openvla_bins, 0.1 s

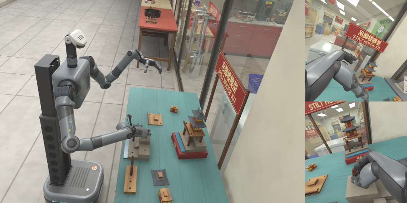R -47 210 1754, 20 14 97, 94 25 -23, 9, tips 17 33 123, 24 58 124, 6 58 124, -14 43 57. L 3 -237 1911, 16 85 -50, -99 11 -13, 96, tips 17 13 122, 29 -106 124, 6 -107 125, -18 -107 121. Base. Camera 1273, 11 -83 -55

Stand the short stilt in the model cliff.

128 129 128 128 128 128 0 128 128 128 128 128 128 128 128 128 128 128 128 128 128 128 128 128 128 255 128 128 128 128 128 128 128 128 128 128 128 128 128 128 128
